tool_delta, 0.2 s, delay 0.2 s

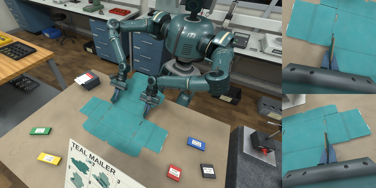R -152 673 579, -30 76 -58, -88 1 47, 3. L 52 676 473, -18 92 -36, -88 1 47, 3. Base. Camera 719, 2 74 68, 100 -3 0

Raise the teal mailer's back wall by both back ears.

R503486490500464499497 L493483488502447499497
